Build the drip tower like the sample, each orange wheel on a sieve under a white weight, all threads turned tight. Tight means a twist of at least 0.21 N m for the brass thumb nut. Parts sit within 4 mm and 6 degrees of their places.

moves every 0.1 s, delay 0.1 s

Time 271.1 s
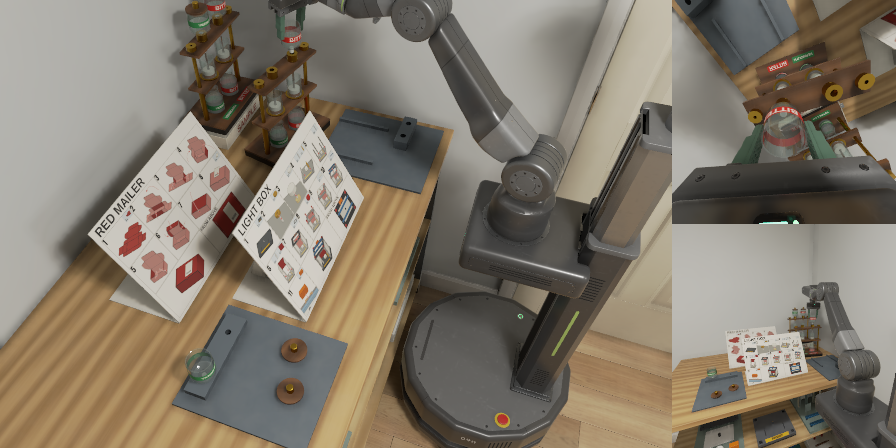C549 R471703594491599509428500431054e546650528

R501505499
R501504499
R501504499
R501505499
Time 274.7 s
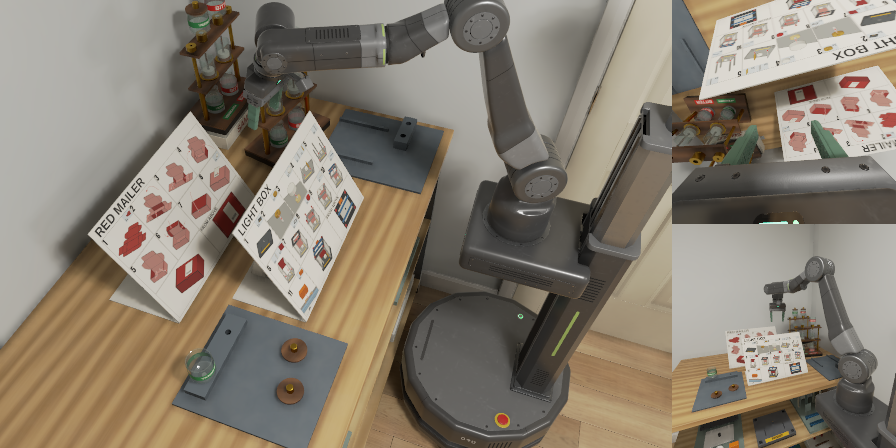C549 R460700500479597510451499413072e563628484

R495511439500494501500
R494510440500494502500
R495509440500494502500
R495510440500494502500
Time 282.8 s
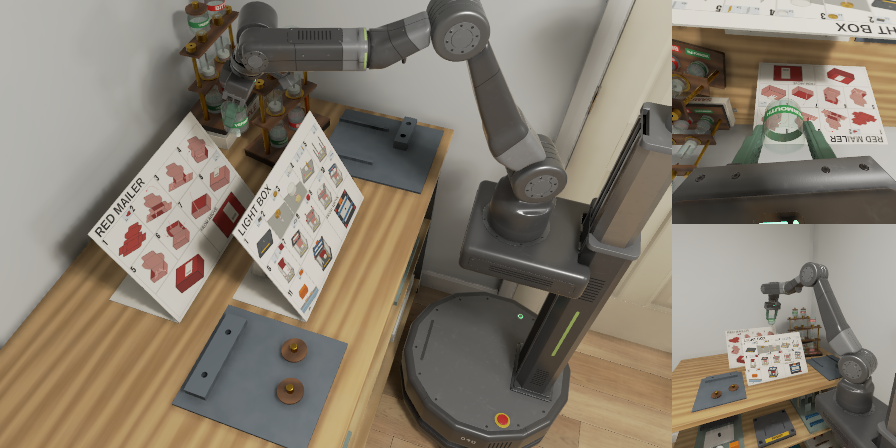C549 R445697505466594507478500402054e555633485

R510497563500503500500
R510498562500502500500
R510498562501503500500
R510498562501503500500
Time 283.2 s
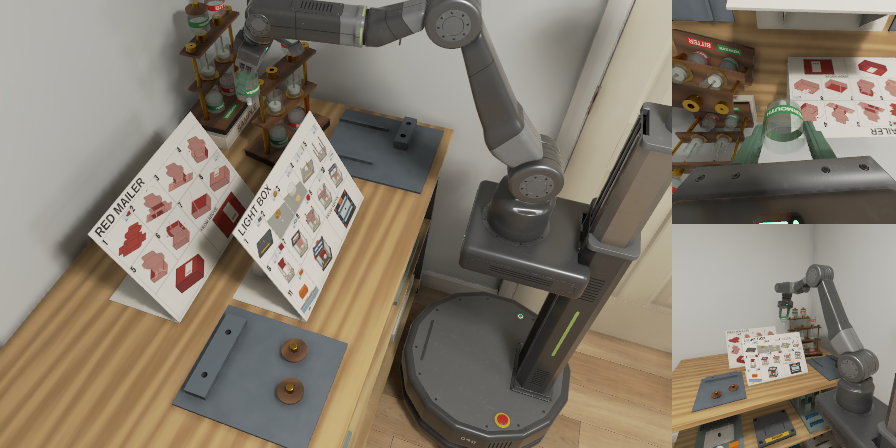C549 R449696533467594508474500403054e555633495

R510499560500503500500
R509500556
R508500551
R508502546
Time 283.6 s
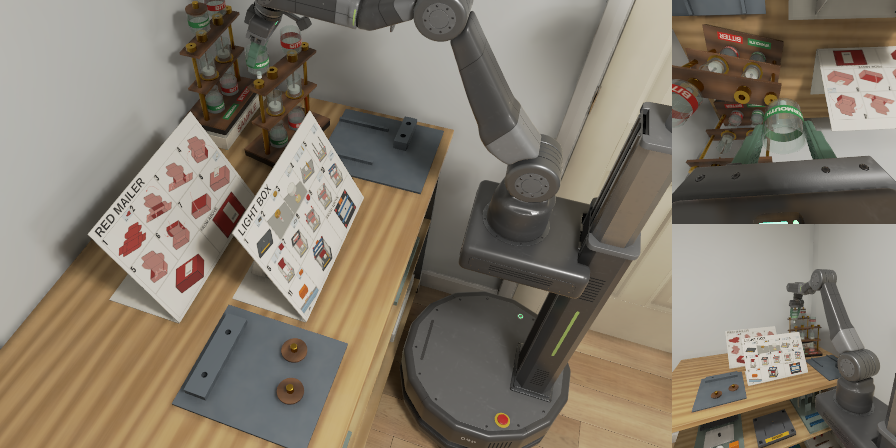C549 R452697559467594509471499404054e553636507

R507503540
R505504529
R504505518
R502503507
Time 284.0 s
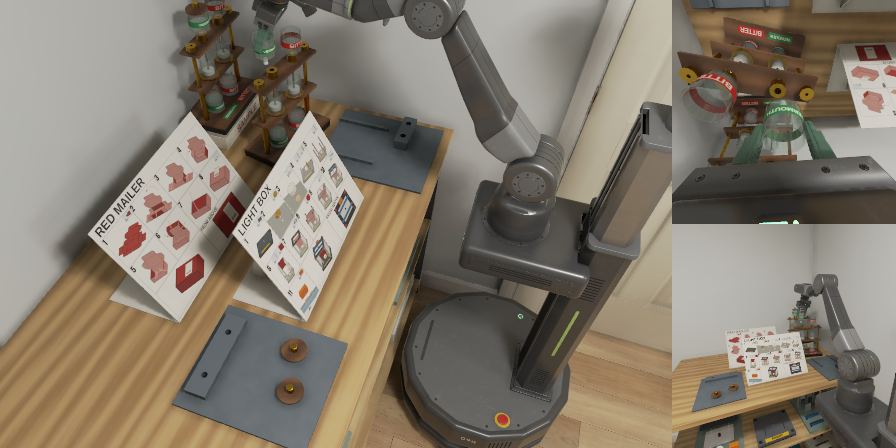C549 R455699575467594509471499404054e550641516

hold
hold
R501499499
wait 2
R501499498
hold
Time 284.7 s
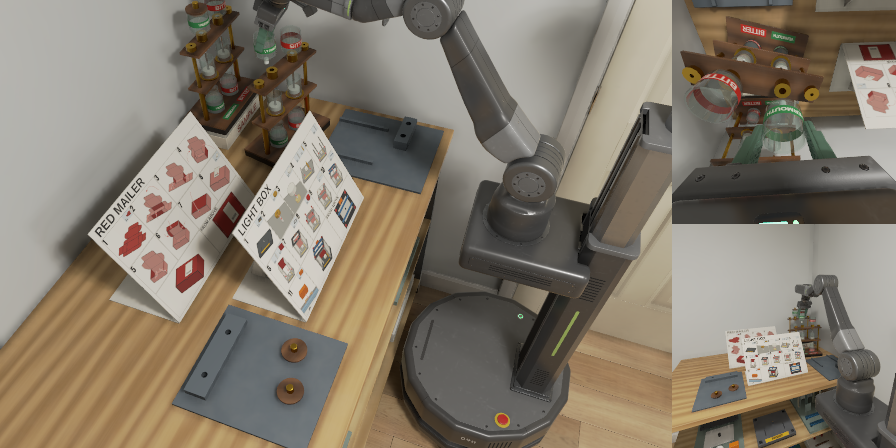C549 R455699576467594510471500404054e550642517

R501499498
hold
hold
hold
R502500499
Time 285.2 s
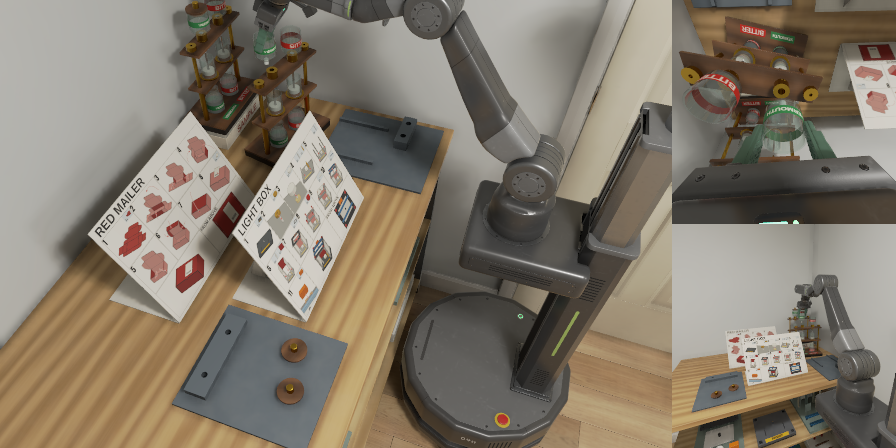C549 R455699576467594510471500404054e550641516

R504502499
R505503498
R505502498
R505502498
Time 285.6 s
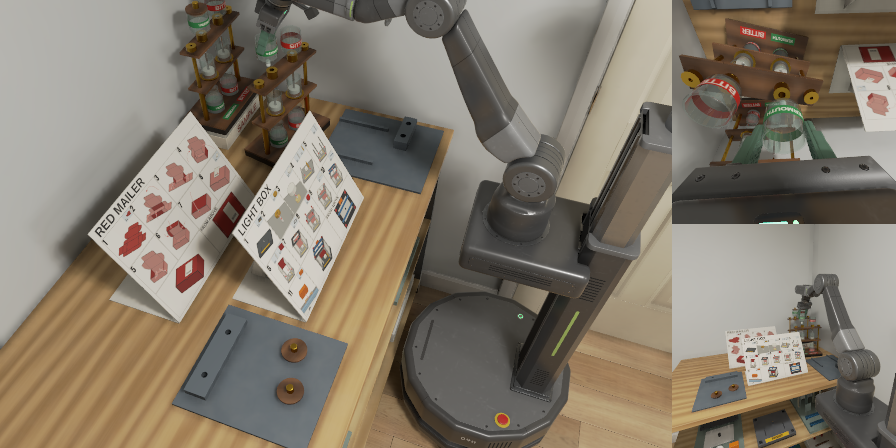C549 R456701575467594510471500404054e551641516

R505503499
R505503499
R504503498
R502502498
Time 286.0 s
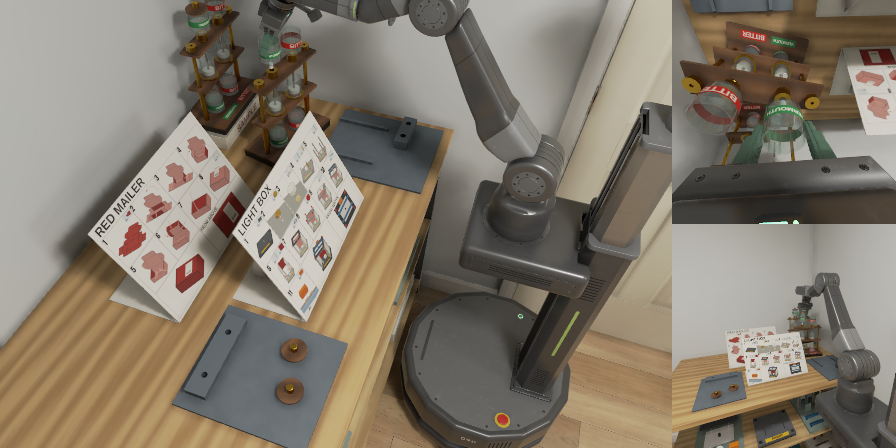C549 R458702575467594510471500404054e552639516

R501502499501500500500
R501503499
R501504499
R501504500
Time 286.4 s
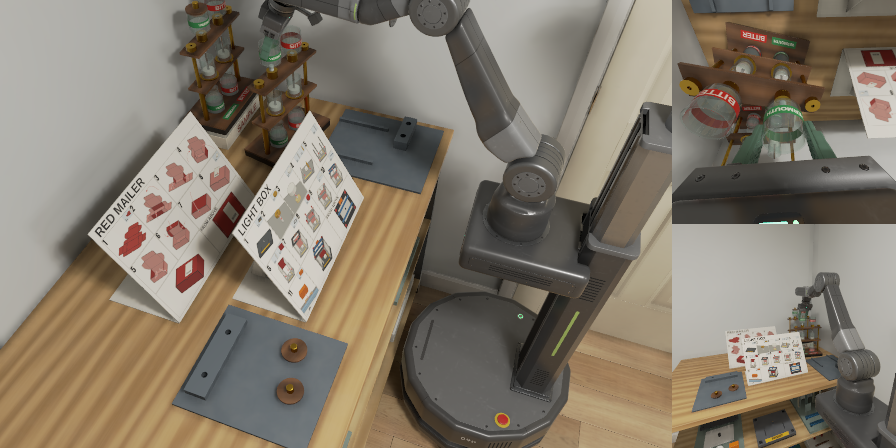C549 R458704575467594510471500404054e552639515

R501505500
R501505499
R501504499
R501503499
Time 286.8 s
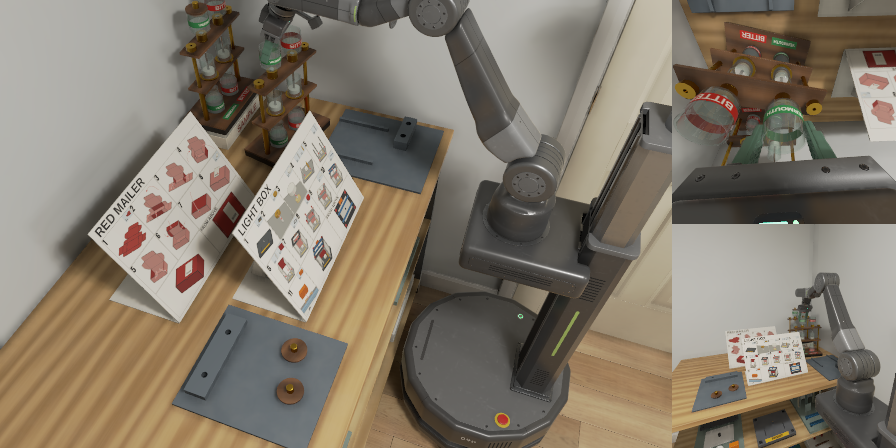C549 R458707575467594510471501404054e552639515

hold
hold
R501500500500500500510
R501500500500500500509
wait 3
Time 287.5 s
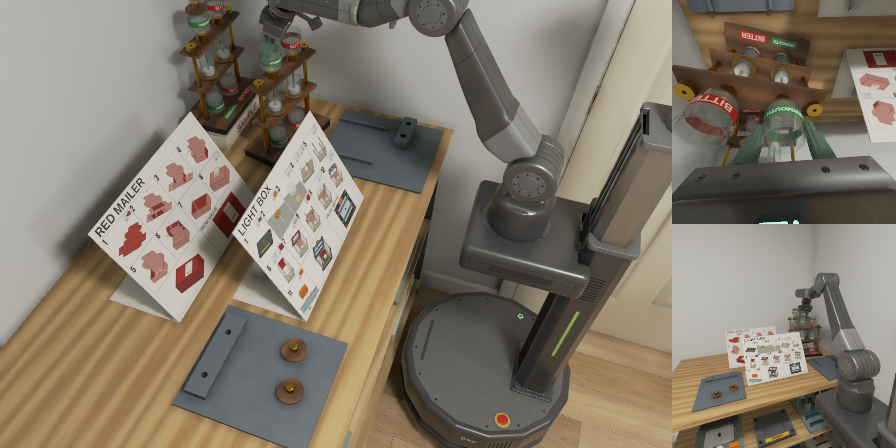C549 R458707575467594510471500404054e552640516

hold
hold
hold
R501492499
R501483499
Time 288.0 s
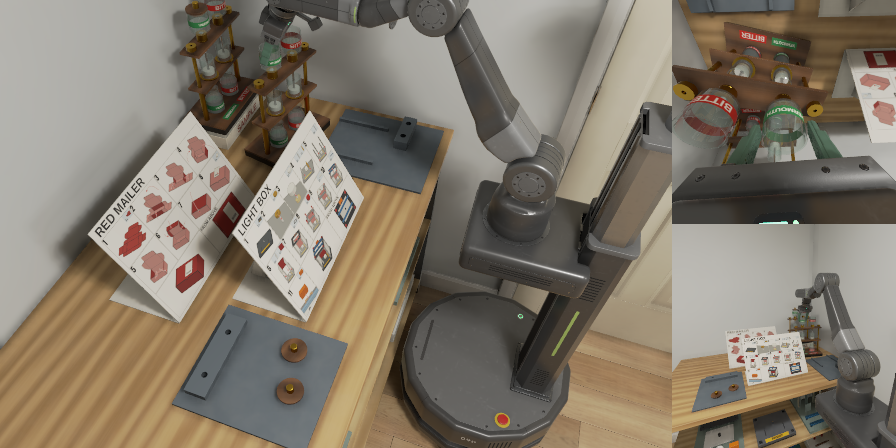C549 R458707575467594510471500404063e552640516

R502474498
R503471493
R507477476
R511487458
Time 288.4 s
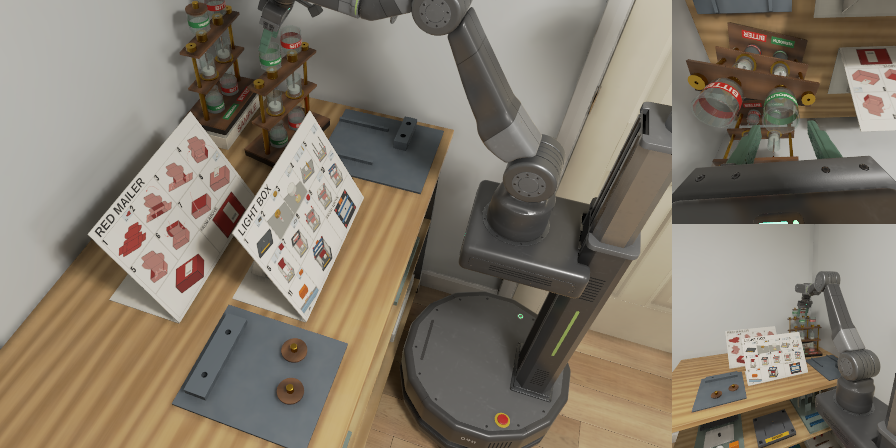C549 R458697573467594510471501404063e554638514

R513498446
R515509442499500499470
R515515442499500498500
R515517442
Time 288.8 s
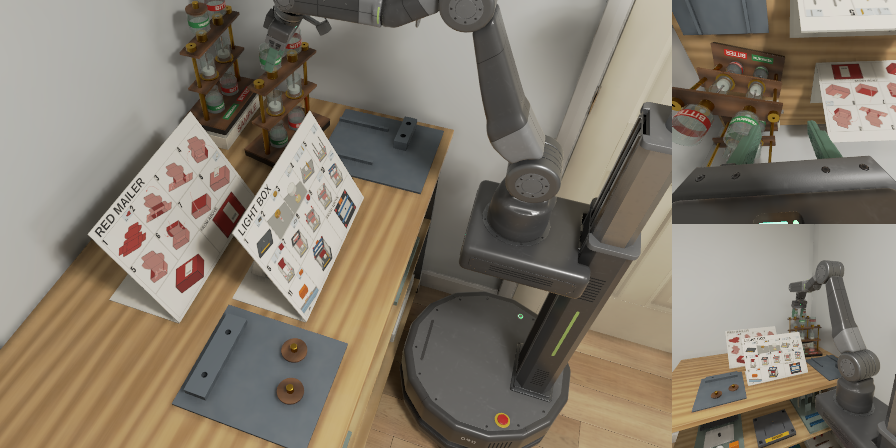C549 R464698549468594510471500404063e563629503

R515518442499500499500
R515518442499500499500
R515518443
R516518443499500499500
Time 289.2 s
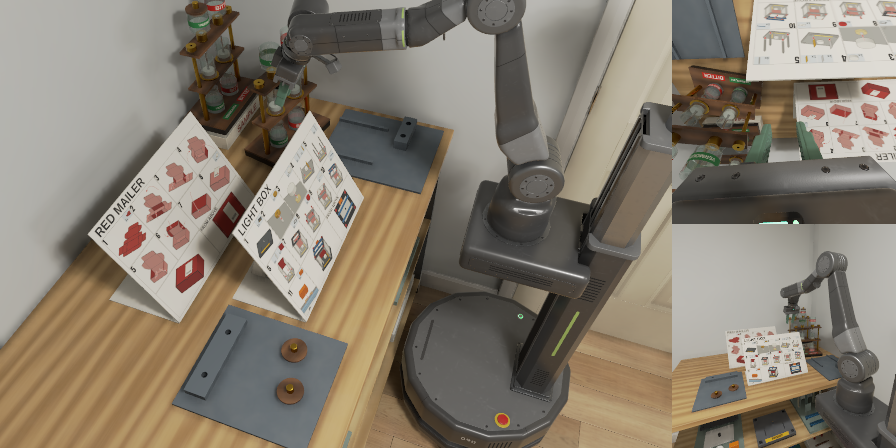C549 R470706524469595510471500404033e572624493

R516518442
R515518442499500499500
R515518443
R515519443499500498500
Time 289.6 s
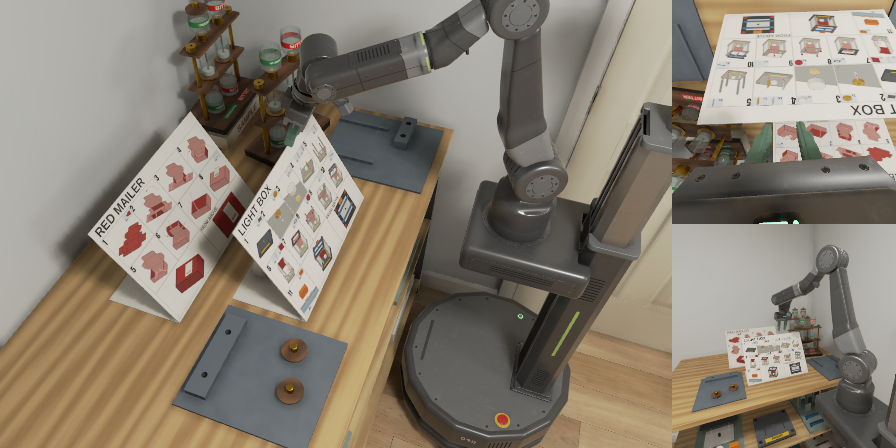C549 R476714498471595509471500404033e577622485

R515518443
R515518443
R516518443
R515519443499499499500
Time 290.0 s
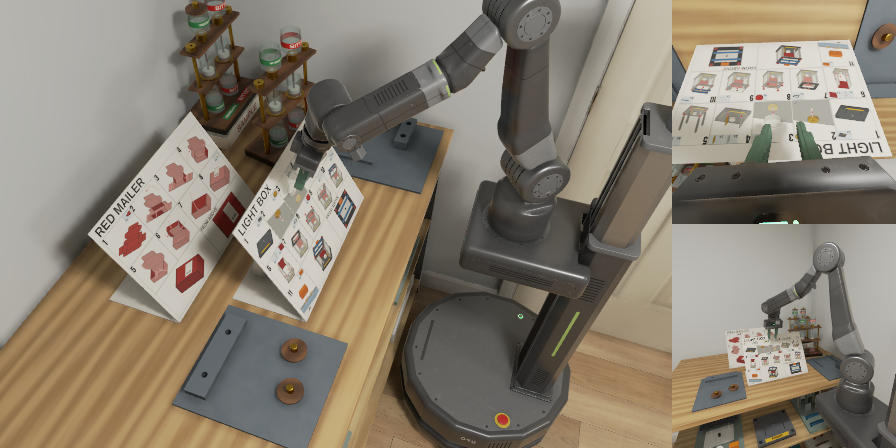C549 R483723472472596509470501404033e579622477

R513520443499500498500
R511520444
R508522444499500499500
R504524444499499499500
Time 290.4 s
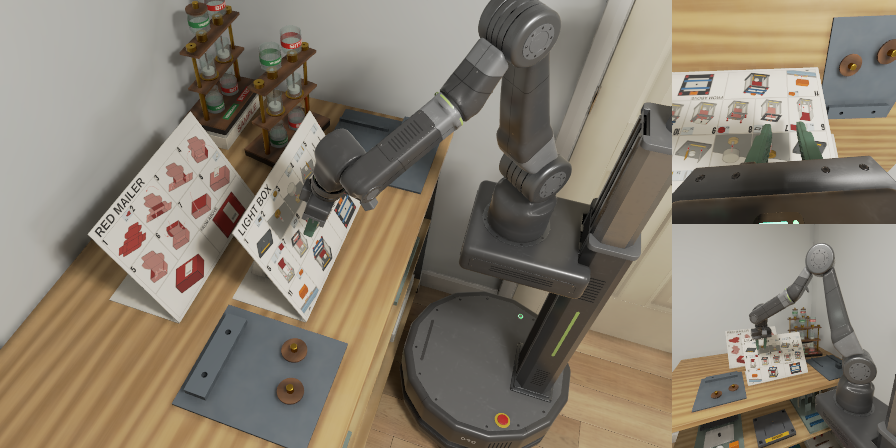C549 R488732447474596509470501405033e577624467

R498527445499499499500
R492529448499500499500
R485532452499500499500
R481535456498500499500
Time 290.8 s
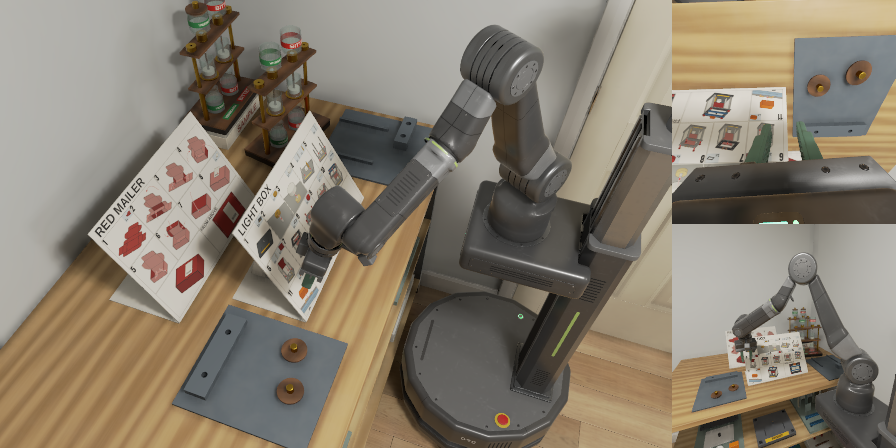C549 R486744423476597509471501404033e568632452

R481540463
R484542471
R489542481
R493538489
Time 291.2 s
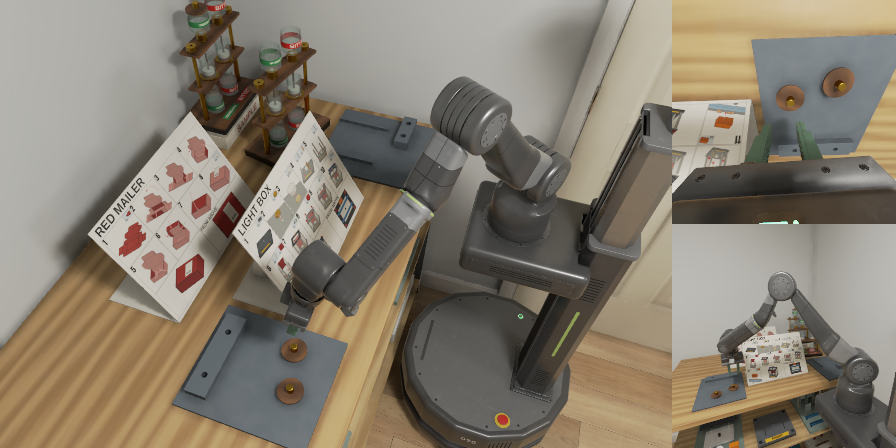C549 R478763407477597508470501404033e556646438

R497529495
R499518498
R500508500
hold
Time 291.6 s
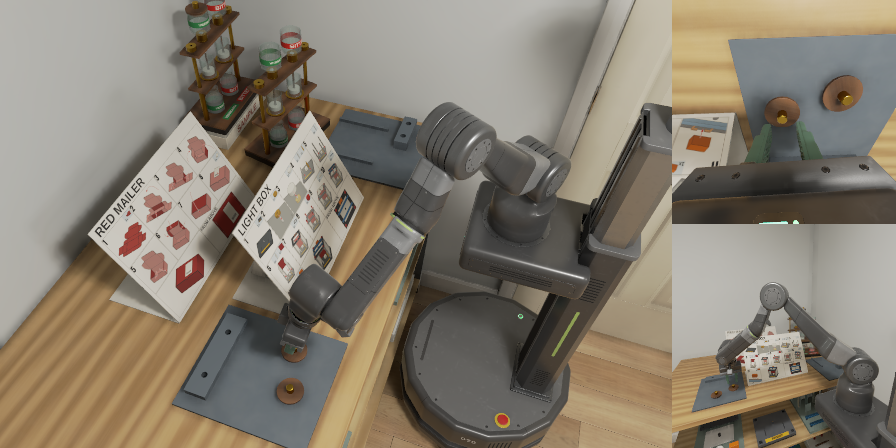C549 R477774405477597507471500404033e551654432

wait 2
R501499501
hold
R501499502
R501499503
hold
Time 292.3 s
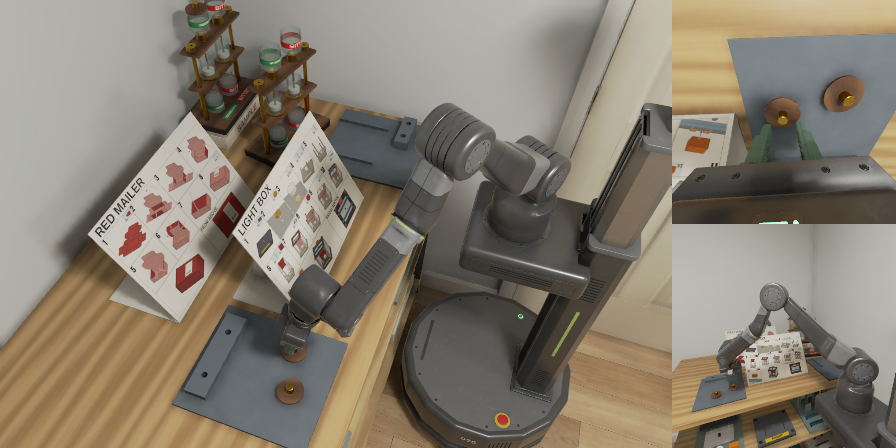C549 R477774405476597507471500404033e551655432

hold
hold
R501506500
R501512500
R500514501
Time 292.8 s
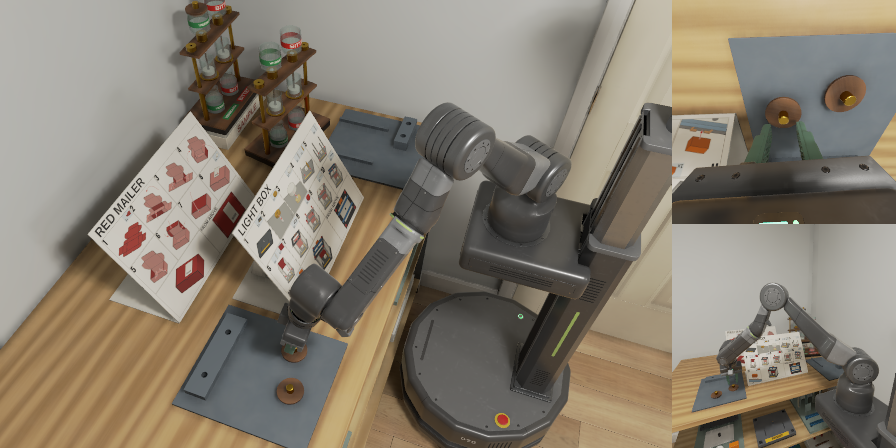C549 R477775405476597507471500404033e550655432

R500512501
R501507501
hold
hold
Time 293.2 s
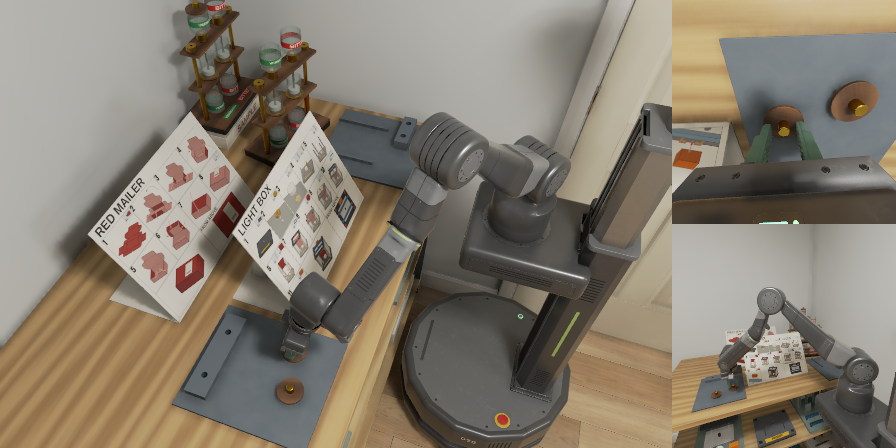C549 R476781405476597507471500404033e548658430

R501499500500500500467
hold
hold
R501499501
hold
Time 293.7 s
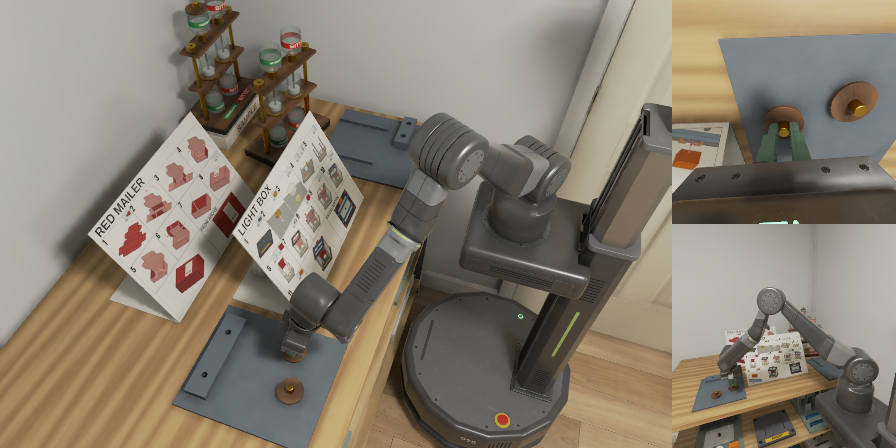C549 R477781405477597507471500404015e548658430

hold
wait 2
R501492501
R501483501
R503471503
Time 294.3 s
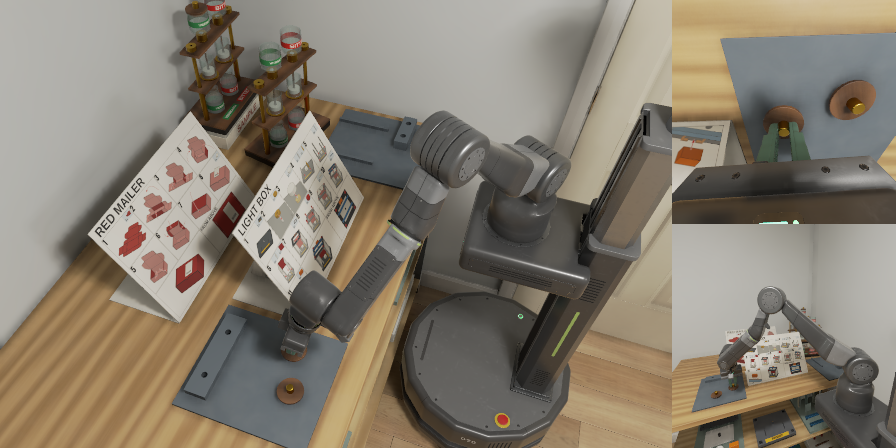C549 R476779405476597507471500404014e549658431

R505461507
R510453516
R515451525
R520454534
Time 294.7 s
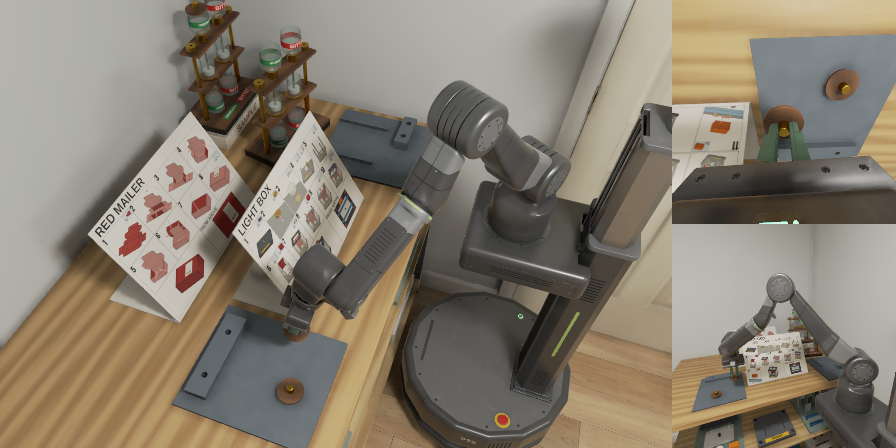C549 R480761410476597507471500404014e555647437

R523460540500501499500
R521465545
R517468550501501500500
R512470553
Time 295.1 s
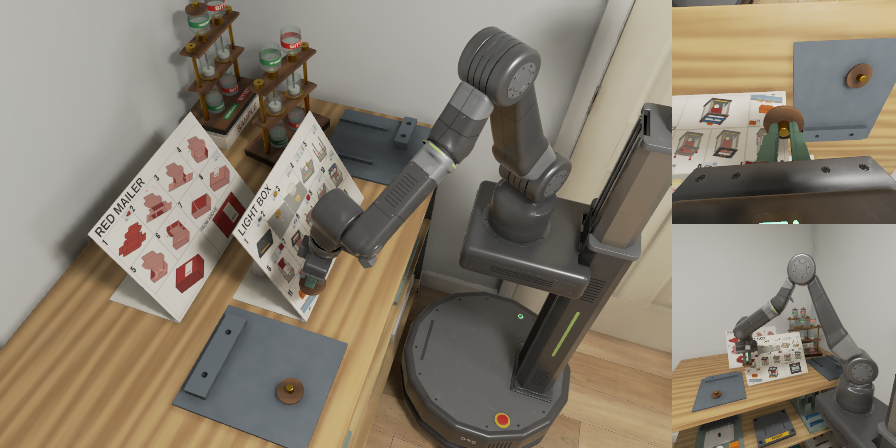C549 R487746425477597507470499405014e567632452

R507472555
R502475556500501500500
R498477557
R495479558501501500500
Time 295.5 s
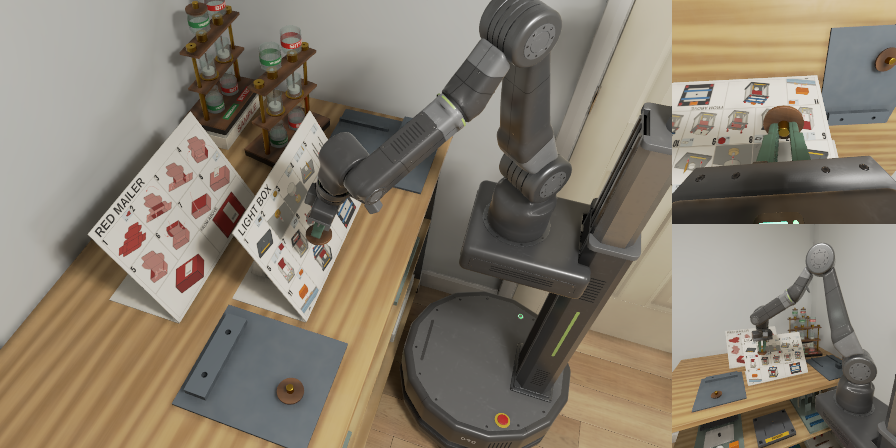C549 R491732452476597507469499405014e577624467

R493479558
R492479558501501500500
R492480559
R491480559500501500500
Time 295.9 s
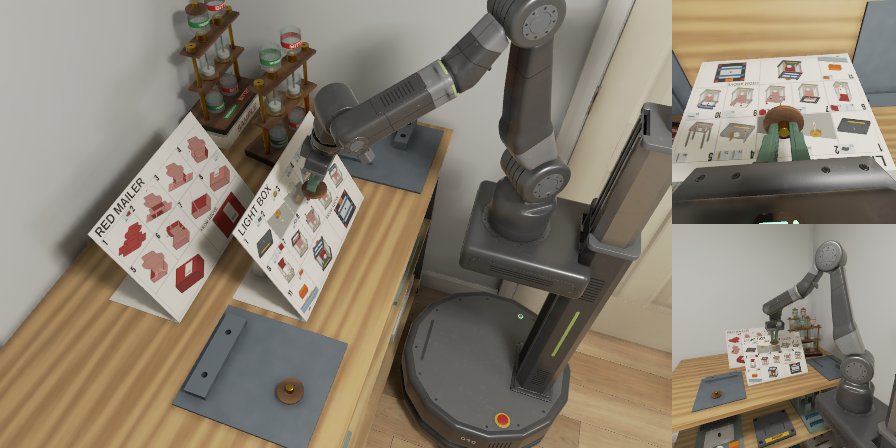C549 R488723478477597508468500405014e581621477

R491480558500502500500
R491480558
R492480558501501500500
R492480558
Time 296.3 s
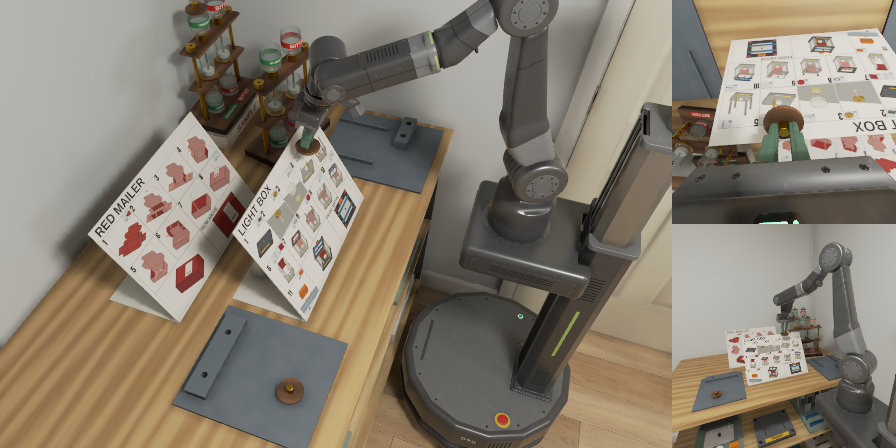C549 R483715503477597507467499406014e581621485

R492480557501501500500
R492480557
R492480557
R492480557
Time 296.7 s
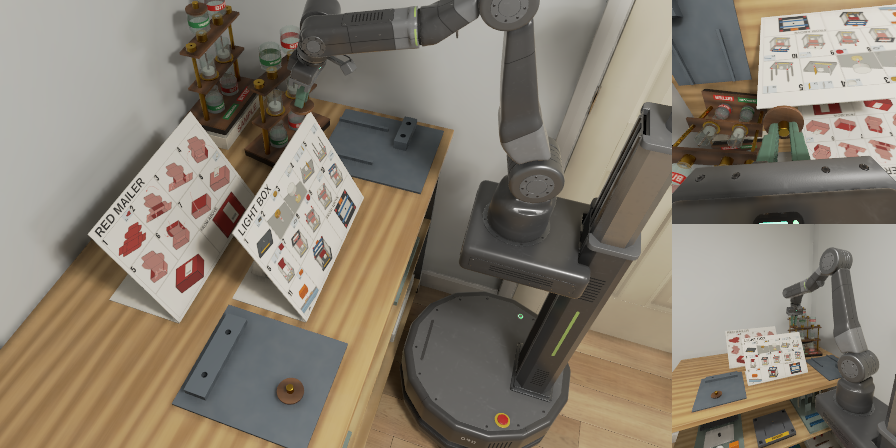C549 R480706529477597508466500406014e577622492

R493480557500501501500
R493480557500502501500
R493480557
R492480557501501500500
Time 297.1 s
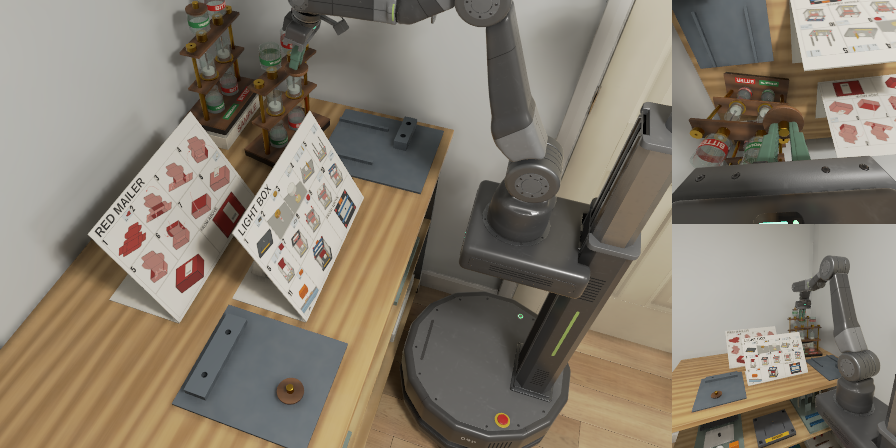C549 R476697554477597508464499407014e570626502

R492481557
R493483557
R493487556501501500500
R494496549
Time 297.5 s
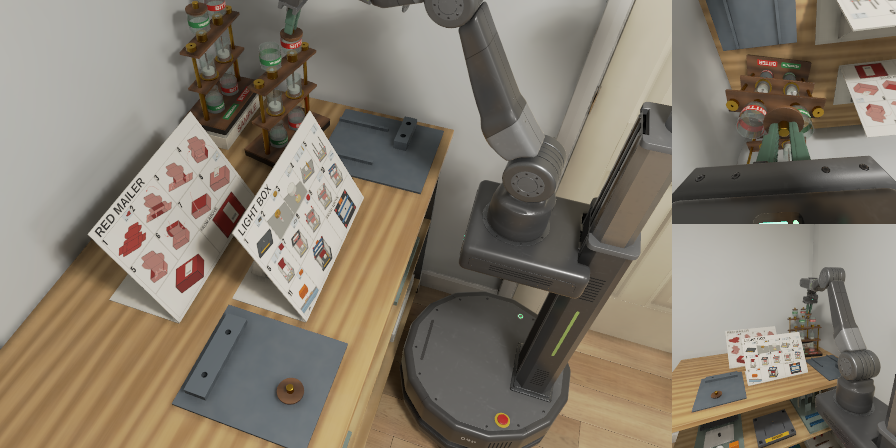C549 R472690580477597509464500407014e559634515

R495504538
R497509522
R499511509
R501507501
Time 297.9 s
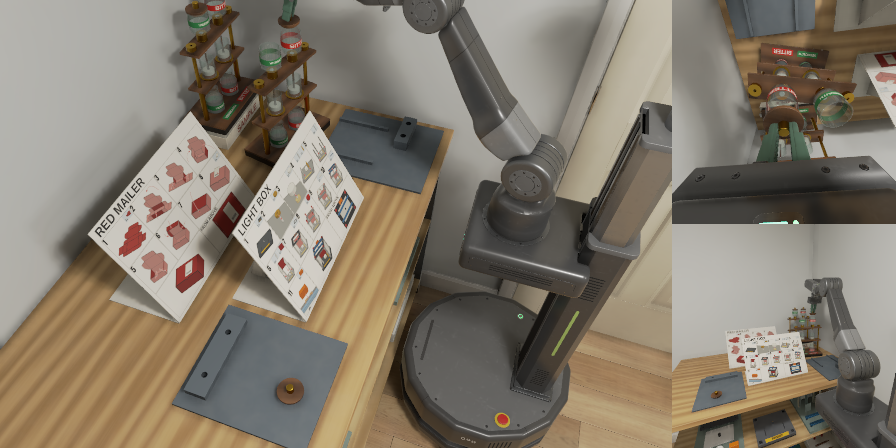C549 R470692595477597509463500407014e551644526

R501502499
hold
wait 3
R501499498
R501499497
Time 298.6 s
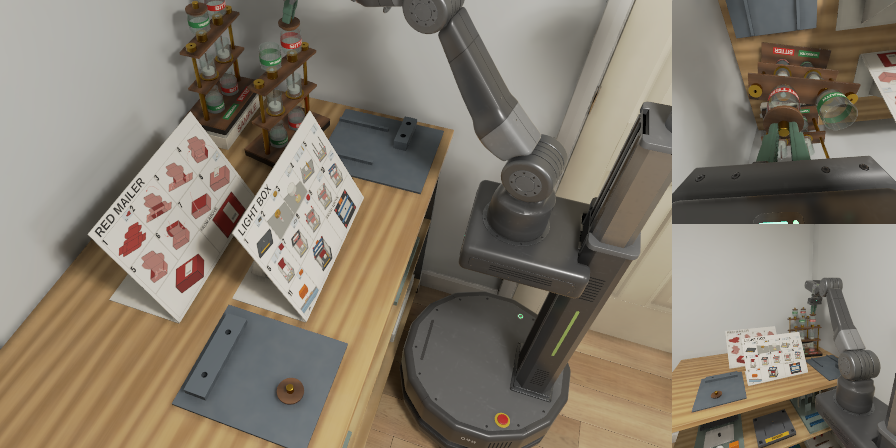C549 R470694595477597510463500407014e551645526

R501499497
hold
hold
hold
R501501499
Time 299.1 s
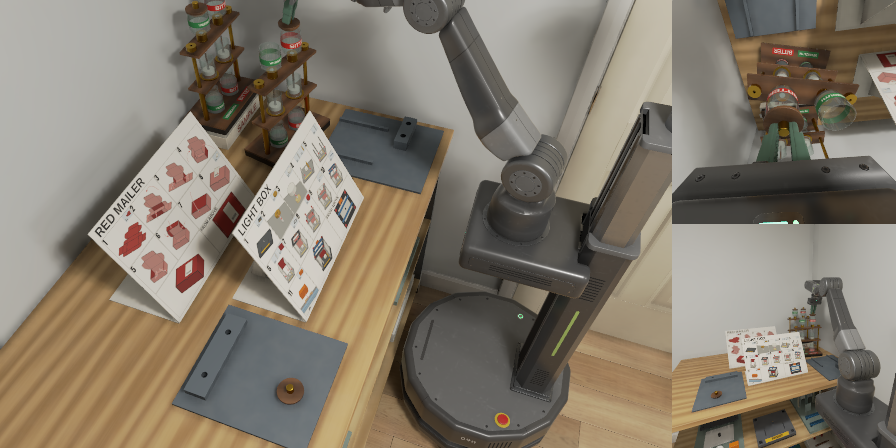C549 R470694594477597510463500407014e552644526

R501503499499501500500
R501504500
R502505500
R502505499
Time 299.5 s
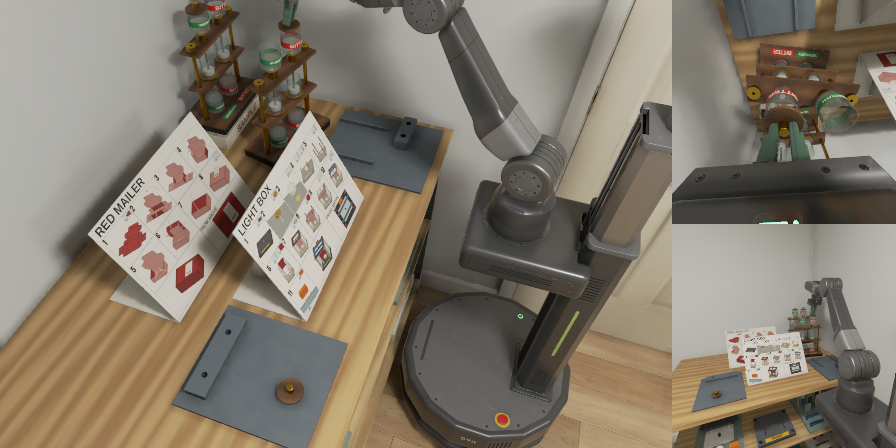C549 R470695595477597509462500407014e551645526

R501504499
R501504499
R501505499
R501503499
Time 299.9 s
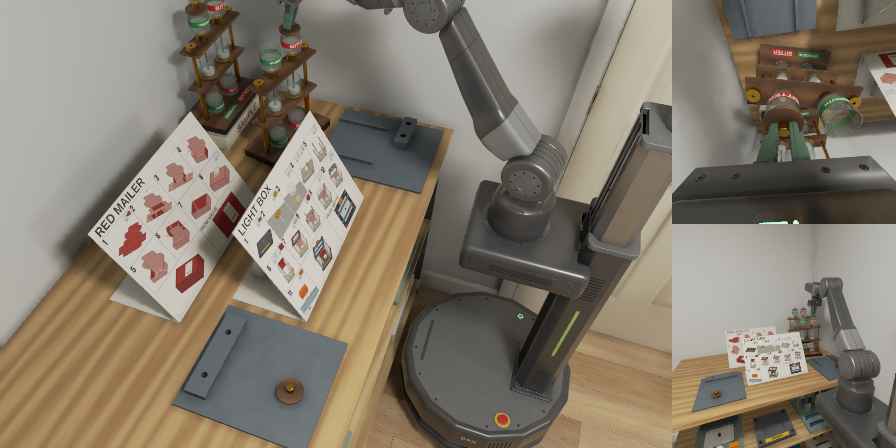C549 R470698595477597509462500407014e552644526

hold
hold
R501500498500500500510
hold
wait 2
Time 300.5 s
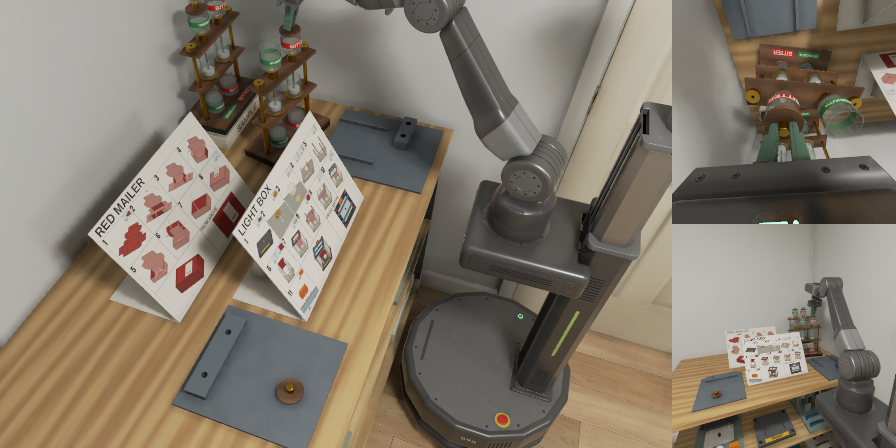C549 R470698594477597509462500407014e552644526

hold
hold
hold
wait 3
R501492499
